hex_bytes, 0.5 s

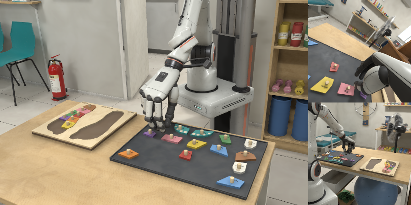R 13 509 960, -1 100 -2, -68 -2 -73, 15, tips 21 48 177, 34 85 179, 9 85 178, -14 57 94, -30 56 84. Camera 588, -2 40 91, 100 4 0

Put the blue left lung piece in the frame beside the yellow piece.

D595BA81280F7E989BE49800800800800800800800800800800800800800800800
